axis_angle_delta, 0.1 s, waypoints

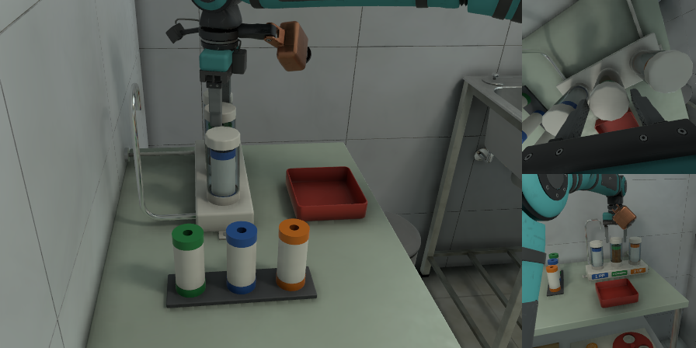R 814 312 167, 0 0 -100, 61 -79 0, 68. Camera 157 878 536, 60 -62 -50, -71 -71 3

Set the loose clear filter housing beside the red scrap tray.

position: 0.0 0.0 0.1; rotation: -0.02 0.03 -1.00 3.2; gripper: 2.8
